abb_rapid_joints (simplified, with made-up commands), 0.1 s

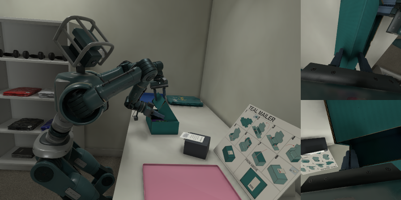R joints 121 -3 -126 118 -134 85 139, 479 4 115, 92 -8 -39, 9 100 3, 2. L joints 111 35 -93 94 100 -92 -34, 500 140 190, 17 -1 -99, -98 6 -17, 45. Torso joints 259. Base. Camera 128 -1064 502, 24 94 -25, 97 -23 7
T_ROB_R: MoveAbsJ [121.3,-3.2,-126.0,117.7,-133.6,85.4,139.2], v10, fine, tool0;
T_ROB_R: g_MoveTo 2.4;
T_ROB_L: MoveAbsJ [110.9,34.5,-93.1,93.6,99.6,-92.1,-34.5], v10, fine, tool0;
T_ROB_L: g_MoveTo 44.9;
Set_torso [259.2];
Set_base [0.0,0.0,0.0];

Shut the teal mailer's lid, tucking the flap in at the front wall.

T_ROB_R: MoveAbsJ [121.3,-2.8,-125.9,117.8,-133.7,85.0,139.3], v20, fine, tool0;
T_ROB_R: g_MoveTo 0.0;
T_ROB_L: MoveAbsJ [110.8,34.6,-93.2,93.9,99.0,-91.7,-34.2], v20, fine, tool0;
T_ROB_L: g_MoveTo 44.3;
Set_base [0.0,0.1,0.0];
